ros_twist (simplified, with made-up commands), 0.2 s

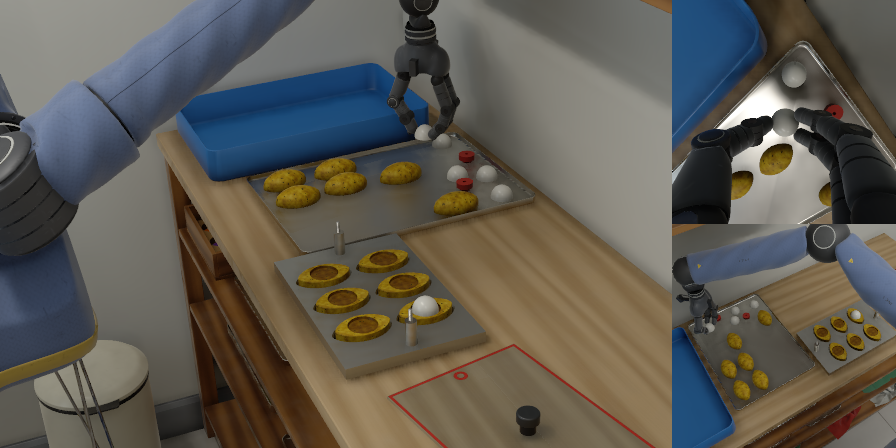R 938 116 73, 1 0 -100, 59 -81 1, 26, tips 0 -25 177, 15 23 178, -15 24 178. Base. Camera -160 -1623 958, 40 79 -47, 87 -48 -6

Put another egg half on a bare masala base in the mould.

twist: {linear: {x: -0.114, y: -0.158, z: 0.039}, angular: {x: -0.03, y: 0.02, z: -0.14}}
gripper: {position: 0.011}
thumb: {thumb_x: 0.000, thumb_y: 0.000, thumb_z: 0.000}
index: {index_x: 0.000, index_y: -0.007, index_z: -0.001}
middle: {middle_x: 0.000, middle_y: 0.000, middle_z: 0.000}
cmd_vel: {linear: {x: 0.000, y: 0.000}, angular: {z: 0.00}}
